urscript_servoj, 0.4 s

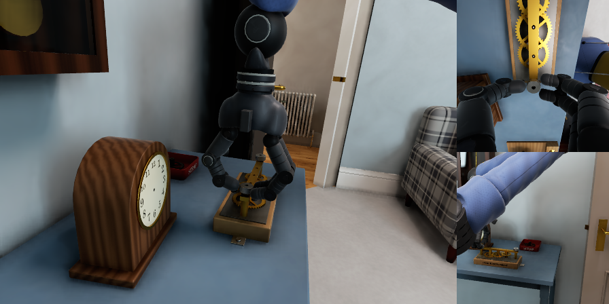R joints 120 21 -116 125 -63 15 5, 584 -12 80, 0 0 -100, -99 -11 0, 23, tips 0 -24 158, 15 22 160, -15 22 160. Torso joints 540. Base. Camera 443 401 299, 38 -87 -32, -91 -42 7
servoj([2.0925, 0.3605, -2.0243, 2.1775, -1.0919, 0.2556, 0.0822])
rq_move(216)
set_thumb([0.000, -0.024, 0.158])
set_index([0.015, 0.022, 0.160])
set_middle([-0.015, 0.022, 0.160])
set_torso([0.540])
set_base([0.000, 0.000, 0.0000])

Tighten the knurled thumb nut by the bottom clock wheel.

servoj([2.1294, 0.3384, -2.0670, 2.1806, -1.0439, 0.2618, -0.6883])
set_thumb([0.000, -0.023, 0.158])
set_middle([-0.015, 0.023, 0.160])
set_base([0.000, 0.000, 0.0002])
